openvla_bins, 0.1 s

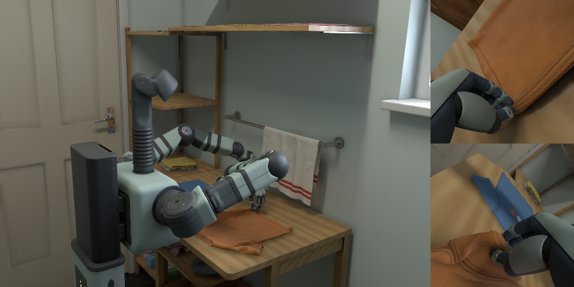R -28 266 1625, -8 91 41, -40 -40 83, 0, tips 14 39 102, 17 51 105, 4 49 105, -11 45 102. L 160 263 1751, -14 91 40, -63 -39 67, 0, tips 14 -38 102, 17 -50 105, 3 -48 104, -10 -45 102. Base. Camera 726, 1 -97 -25

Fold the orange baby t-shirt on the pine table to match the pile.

132 129 123 133 124 129 0 128 128 128 128 128 128 128 128 128 128 128 128 129 128 126 132 127 132 2 128 128 128 128 128 128 128 128 128 128 128 128 128 128 128
